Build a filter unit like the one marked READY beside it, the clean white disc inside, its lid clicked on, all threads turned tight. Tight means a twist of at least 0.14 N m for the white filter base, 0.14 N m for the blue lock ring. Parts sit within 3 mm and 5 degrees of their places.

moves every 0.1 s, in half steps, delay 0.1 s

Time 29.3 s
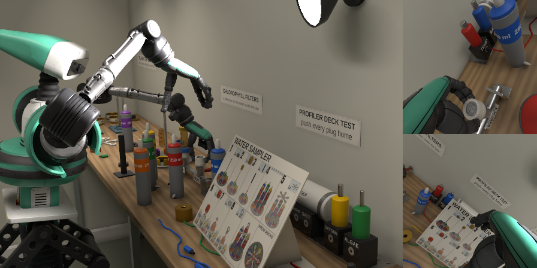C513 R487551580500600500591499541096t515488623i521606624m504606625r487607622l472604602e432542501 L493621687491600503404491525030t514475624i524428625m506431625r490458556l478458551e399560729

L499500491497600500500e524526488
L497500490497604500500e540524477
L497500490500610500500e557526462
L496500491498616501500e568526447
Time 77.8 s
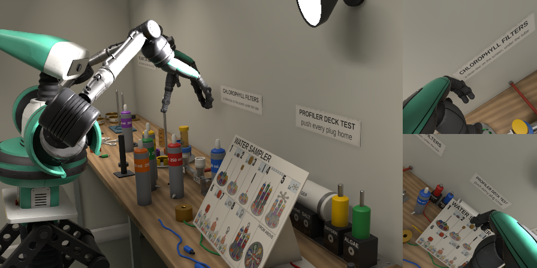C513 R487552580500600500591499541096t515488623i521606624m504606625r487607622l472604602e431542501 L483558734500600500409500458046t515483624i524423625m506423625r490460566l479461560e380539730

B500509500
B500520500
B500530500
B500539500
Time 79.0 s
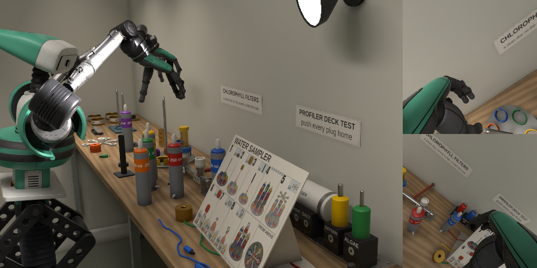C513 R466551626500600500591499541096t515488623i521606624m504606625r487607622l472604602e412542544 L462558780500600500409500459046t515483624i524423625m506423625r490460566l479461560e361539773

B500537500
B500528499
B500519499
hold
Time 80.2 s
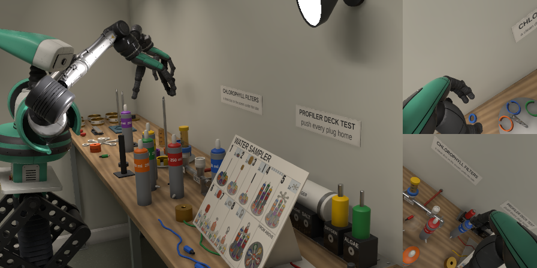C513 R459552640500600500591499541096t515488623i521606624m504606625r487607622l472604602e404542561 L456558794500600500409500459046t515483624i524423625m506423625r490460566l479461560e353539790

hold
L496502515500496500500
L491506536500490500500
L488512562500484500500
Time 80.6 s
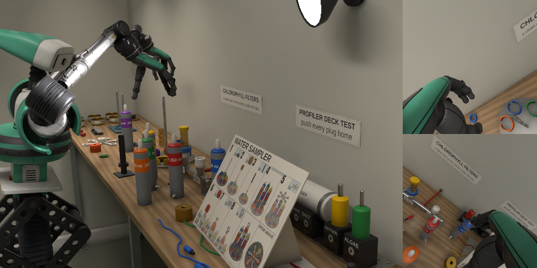C513 R459552639500600500591499541096t515488623i521606624m504606625r487607622l472604602e404542561 L456558796500600500410500457046t515483624i524423625m506423625r490460566l479461560e353539790

L484520585500478500500
L482530596500474500500
L480540597500472500500e489514508
L481554592501472502500e490514507
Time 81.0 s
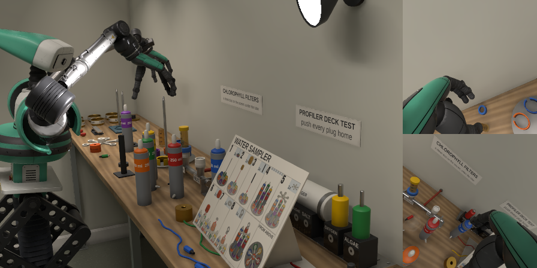C513 R459552640500600500591499541096t515488623i521606624m504606625r487607622l472604602e404542561 L452563814500600499418500443046t515483624i524423625m506423625r490460566l479461560e351542792

L482562586501472502500
L484572578500472500500
L485580569502472499500
L488590560503472500500
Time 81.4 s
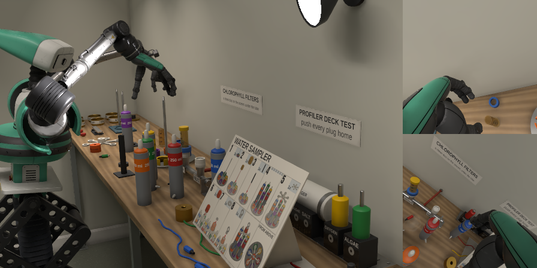C513 R459552639500600500591499541096t515488623i521606624m504606625r487607622l472604602e404542561 L448577832500600499432499427046t515483624i524423625m506423625r490460566l479461560e350546794

L490596549501472502500e506524505
L492600537500472500500e508520504
L494602529502472499500
L495602521502472499500
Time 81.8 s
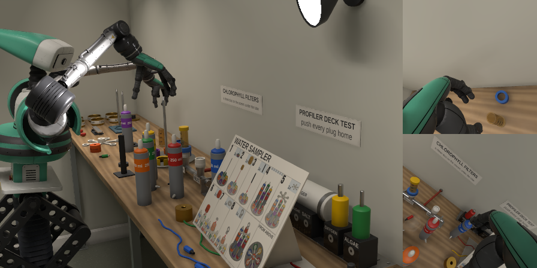C513 R459551640500600500591499541096t515488623i521606624m504606625r487607622l472604602e404542561 L446598842500600500448499414046t515483624i524423625m506423625r490460566l479461560e351552795

L498596514500474500500
L500572507500482500500
L500546500500488500500
L498520501
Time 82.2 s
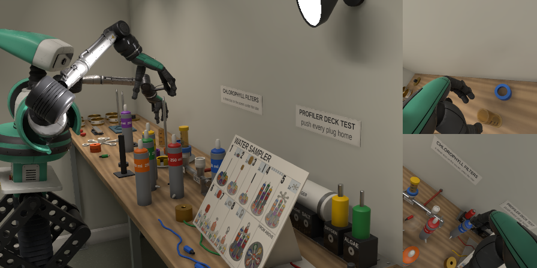C513 R460552640500600500591499541096t515488623i521606624m504606625r487607622l472604602e404542561 L446617844500600500463500407046t515483624i524423625m506423625r490460566l479461560e354558796

hold
hold
hold
L500506497
L500514497
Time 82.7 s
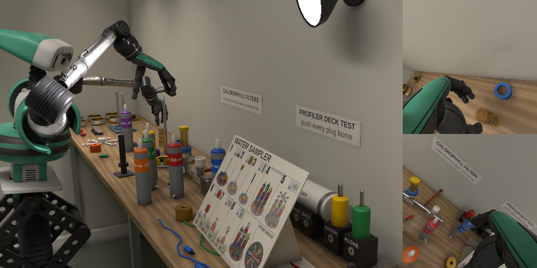C513 R459552640500600500591499541096t515488623i521606624m504606625r487607622l472604602e404542561 L446618844500600500464500407046t515483624i524423625m506423625r490460566l479461560e355559796

L500526497501500502500
L500534497
L499536496e507506500
L500530497e503500498
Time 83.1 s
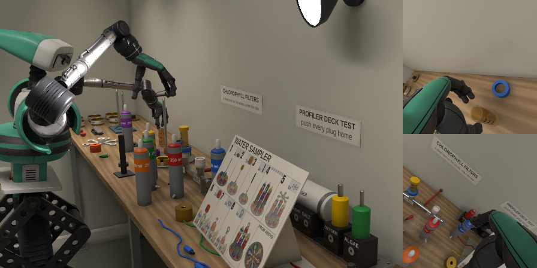C513 R459552639500600500591499541096t515488623i521606624m504606625r487607622l472604602e404542561 L446623844499600500464500407046t515483624i524423625m506423625r490460566l479461560e356561796

L500520497e504502499
L502510499
L500506500
hold
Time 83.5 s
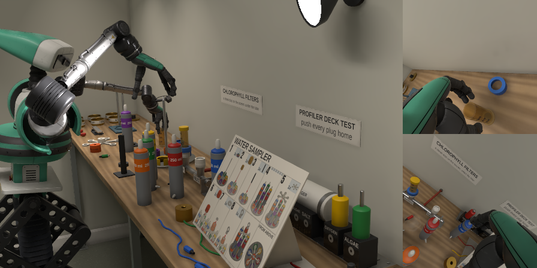C513 R459552640500600500591499541096t515488623i521606624m504606625r487607622l472604602e404542561 L446628843499600500464500407046t515483624i524423625m506423625r490460566l479461560e357561795

hold
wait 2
Lt500497500i500503500m500503500
L499502498t500495500i500505500m500505500
Lt500495500i500505500m500505500
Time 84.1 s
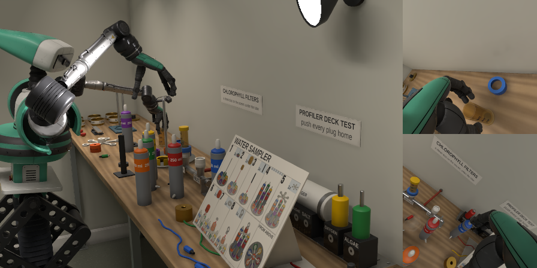C513 R459552640500600500591499541096t515488623i521606624m504606625r487607622l472604602e404542561 L446629843499600500464500407043t515482624i524425625m506424625r490460566l479461560e357561795

Lt500496500i500505500m500505500
Lt500496500i500505500m500505500
Lt500496500i500505500m500505500
Lt500496500i500505500m500505500
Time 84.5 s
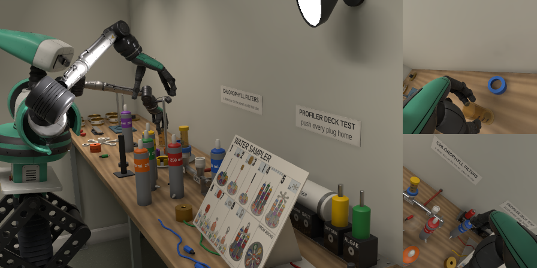C513 R459552640500600500591499541096t515488623i521606624m504606625r487607622l472604602e404542561 L446629843499600500464500407031t515477624i524431625m506431625r490460566l479461560e357561796

Lt500496500i500505500m500505500
Lt500498500i500505500m500503500
Li500501500m500501500
Lt500491498i499503499m500503498r500500499l500500499
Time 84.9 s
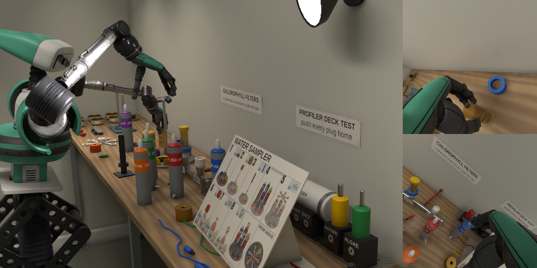C513 R459552640500600500591499541096t515488623i521606624m504606625r487607622l472604602e404542561 L446629843499600500464500407026t515476625i524436626m506434626r490460566l479461560e357561796

L500496500t501485496i499505498m500506497r500500497l500500497
L500482500t502481494i499508497m500509496
L500464500t502483495r500500497
L500436500t501483496i498509498m500510497r500500497l501499497
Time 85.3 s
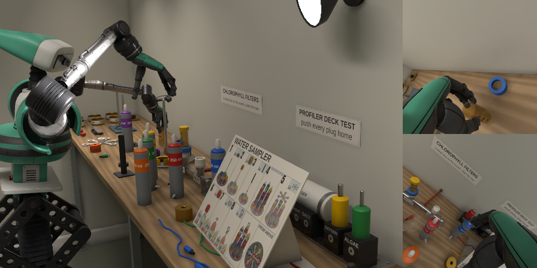C513 R459552640500600500591499541096t515488623i521606624m504606625r487607622l472604602e404542561 L446627843499600500464500407023t515473624i524436625m506435625r490460563l479461557e356561796

L502412499500502500500
L500398497500504500500r500500497
L499394498t501482495r500500497l500500498e495462493
L498394497500502500500
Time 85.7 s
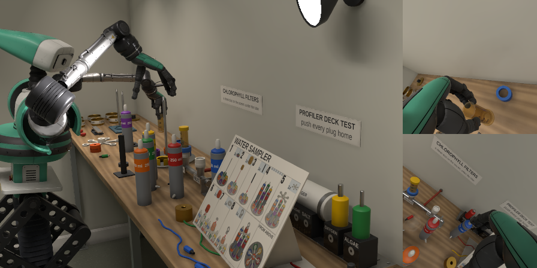C513 R459552640500600500591499541096t515488623i521606624m504606625r487607622l472604602e404542561 L446608843500600500463500407023t515474625i523436626m507435626r490460560l479460554e354556795

L500392493500504500500m499509497r500499497l500500498
L496396483500506500500
L493398473500508500500
L487406458500512500500r499499499l500499499e479470495
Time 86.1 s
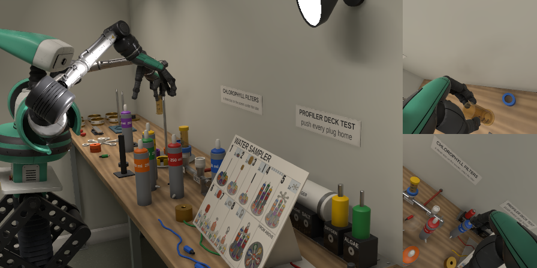C513 R459552640500600500591500541096t515488623i521606624m504606625r487607622l472604602e404542561 L445585841500600501460500408023t515473624i523436626m506435626r490459557l479460552e354549794

L483416441500516500500e470470496
L477434426498518501500
L473450414498522501500r500498499l500499499
L473468404498524501500
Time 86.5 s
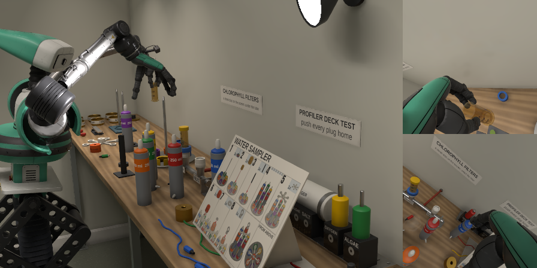C513 R459552639500600500591500541096t515488623i521606624m504606625r487607622l472604602e404542561 L442569827500600501449501414023t515473624i523436626m506435626r490459556l478459551e348544793

L476482400500526500500
L480492396498528501500e466502504
L484496394498528501500e474498501
L491500391498526501500e487496499
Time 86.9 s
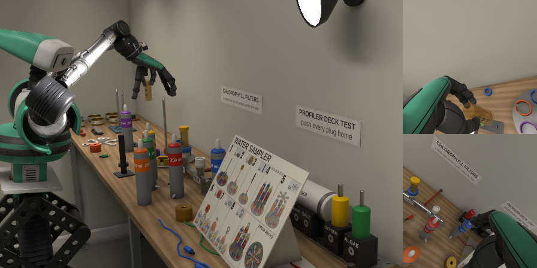C513 R459551640500600500591499541096t515488623i521606624m504606625r487607622l472604602e404542561 L437565806500600501433501425023t515473624i523436626m506435626r490457556l478458551e339544795

L496502390498526501500e499496498
L503500390498528501500e507490495
L509500391497528500500e517486493
L515502394497526500500e526484492
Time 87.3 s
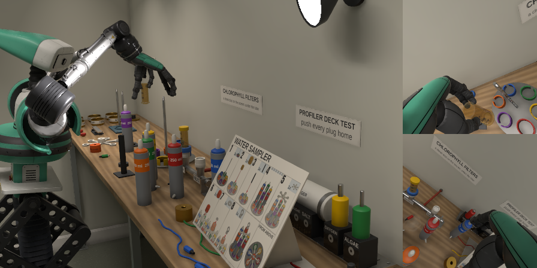C513 R459552640500600500591500541096t515488623i521606624m504606625r487607622l472604602e404542561 L436565782500600501420501440023t515473624i523436626m506435626r490457556l478458551e338542794

L520500393498526501500e531476488
L525502394498526501500
L529498396500526500500
L530500398500526500500
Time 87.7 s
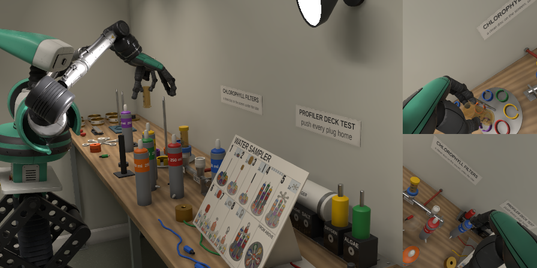C513 R459552639500600500591499541096t515488623i521606624m504606625r487607622l472604602e404542561 L441566760499600501410500456023t515473624i523436626m506435626r490457556l478458551e345538791

L532500396497528500500e550476474
L534500400497528500500e553474467
L537498400499526498500e557474462
L543498401499526498500
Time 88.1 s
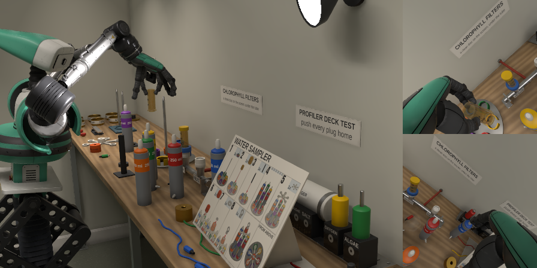C513 R459552640500600500591499541096t515488623i521606624m504606625r487607622l472604602e404542561 L448566738499600501403499475023t515473624i523436626m506435626r490457556l478458551e357532786

L550498404499526498500
L556500409500526500500
L561500413500526500500e568496447
L567502418499526498500e567502443
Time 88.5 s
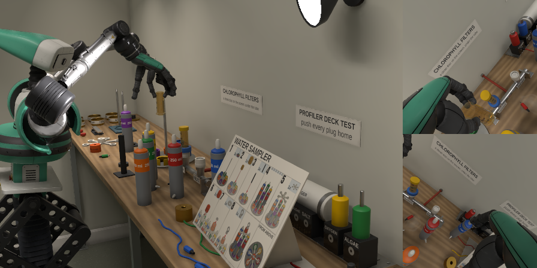C513 R459552640500600500591499541096t515488623i521606624m504606625r487607622l472604602e404542561 L459566717499600501400499494023t515473624i523436626m506435626r490457556l478458551e371530776

L572502422499526498500e565508439
L576510427499526498500e565518437
L579516432499526498500e563526436
L579528439499526498500e561534434
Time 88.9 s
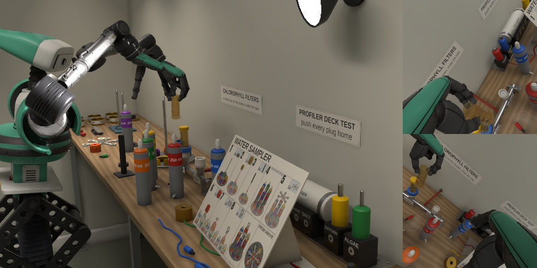C513 R459552639500600500591499541096t515488623i521606624m504606625r487607622l472604602e404542561 L475567701499600501401499514023t515473624i523436626m506435626r490457556l478458551e386531763

L578538445499524498500
L571556455500520497500
L559568466500516497500
L539580479500512497500
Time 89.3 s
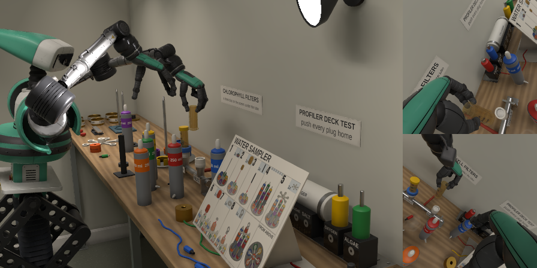C513 R459552639500600500591499541096t515488623i521606624m504606625r487607622l472604602e404542561 L490577689499600501405499531023t515473624i523436626m506435626r490457556l478458551e399540748

Re501500502 L520584491499508498500e519554499
L509568499
L502544503
L500520503
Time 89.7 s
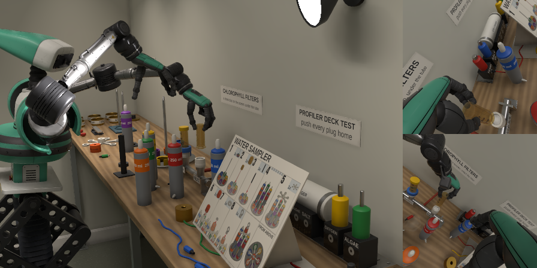C513 R459552640500600500591499541096t515488623i521606624m504606625r487607622l472604602e404542561 L495592687499600500407499535023t515473624i523436626m506435626r490457556l478458551e404550745

hold
L500500500
hold
L500500500
L495504496502500499500
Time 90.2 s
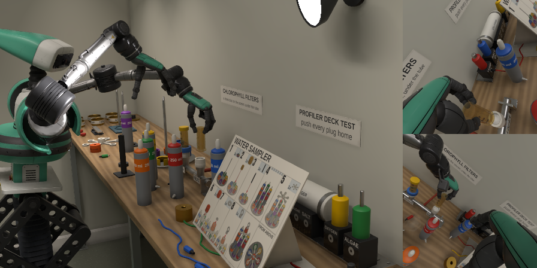C513 R459552639500600500591499541096t515488623i521606624m504606625r487607622l472604602e404542561 L495594687500600500406500535023t515473624i523436626m506435626r490457556l478458551e404551746

L491508494
L490508493502500496500
L493508493
L495504496
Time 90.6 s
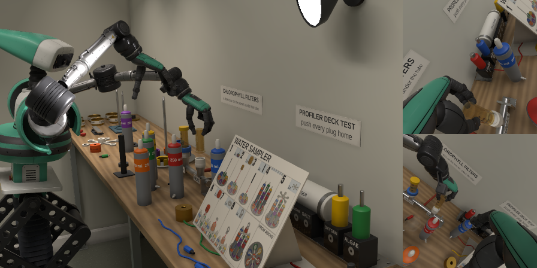C513 R459552639500600500591499541096t515488623i521606624m504606625r487607622l472604602e404542561 L493596686501600501406501535023t515473624i523436626m506435626r490457556l478458551e403551747

Lt500483495i499509497m500509496
hold
hold
L500506500
